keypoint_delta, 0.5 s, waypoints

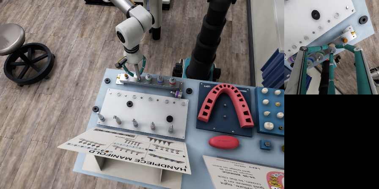R -86 809 513, 0 100 0, -27 0 96, 28, tips 0 -19 199, 19 11 199, -18 10 199. Base. Camera 868, -7 89 45, 100 8 0

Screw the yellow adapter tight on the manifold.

R500502499483500516516499484t500514496i480488493m523488492 B500500500
